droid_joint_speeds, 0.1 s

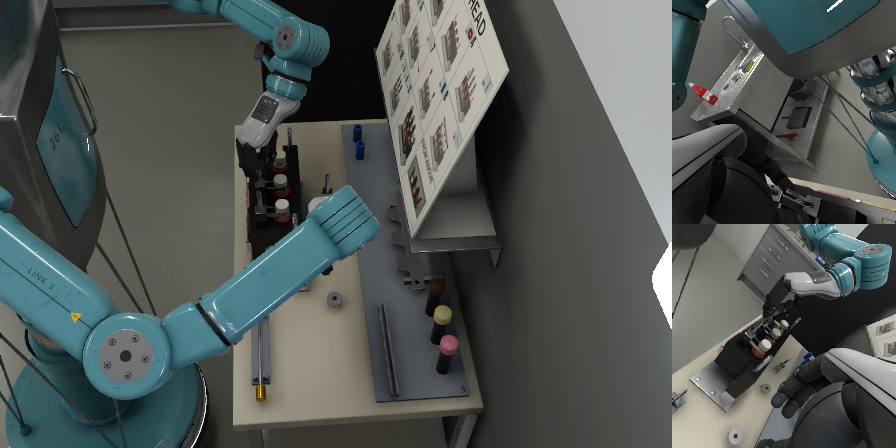R joints 63 39 -47 83 93 -86 -55, 505 -194 218, 0 0 -100, 1 100 0, 32, tips 15 23 124, 24 70 125, 7 71 125. L joints 70 21 -69 84 102 -84 -73, 417 23 181, 1 -6 -100, 64 77 -4, 10, tips 15 -29 125, 16 -64 126, 6 -44 73. Torso joints 360. Base. Camera 447 -846 1075, 7 64 -77, 100 -9 2

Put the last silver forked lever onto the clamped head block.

[0.00, -0.01, 0.00, -0.02, 0.00, 0.00, -0.01, 0.66, 0.000, 0.000, 0.000, 0.000, 0.000, 0.000, 0.000, 0.000, 0.000, 0.15, 0.05, 0.11, -0.14, -0.09, 0.14, 0.50, 0.89, 0.000, 0.000, 0.000, 0.000, 0.000, 0.000, 0.000, 0.000, 0.000, 0.000, 0.000, 0.000, 0.00]
